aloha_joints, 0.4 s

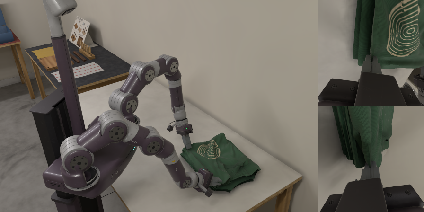R joints -41 62 55 43 -10 -40 -94, 488 214 82, 58 65 -49, 22 46 86, 4. L joints 64 51 32 90 61 28 -75, 282 443 76, 31 -29 -90, 69 -59 43, 5. Torso joints 838. Base. Camera 664 -891 1137, -32 80 -50, 94 34 -6
[1.126, 0.892, 0.565, 1.572, 1.071, 0.485, -1.313, 0.05, -0.710, 1.076, 0.960, 0.747, -0.181, -0.704, -1.635, 0.04, 0.838, 0.000, 0.000, 0.000]

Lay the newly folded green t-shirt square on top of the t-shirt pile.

[1.142, 0.911, 0.573, 1.554, 1.071, 0.476, -1.332, 0.04, -0.710, 1.076, 0.961, 0.747, -0.176, -0.704, -1.639, 0.02, 0.838, 0.000, 0.000, 0.000]
